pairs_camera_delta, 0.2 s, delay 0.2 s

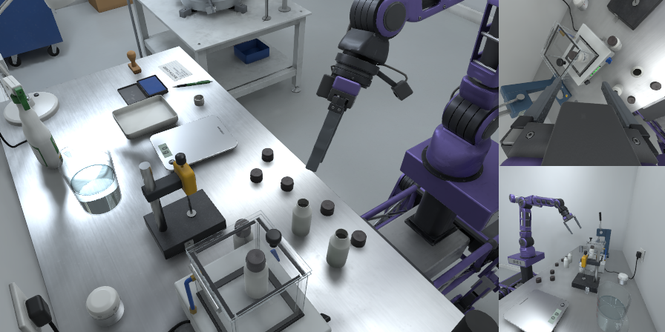R 113 -12 690, -34 90 26, 27 -17 95, 80. Camera 804, -3 -71 -70

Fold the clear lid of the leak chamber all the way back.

position x=-36 y=+56 z=+9 rotation rx=-13.1 ry=+11.7 rz=+16.3
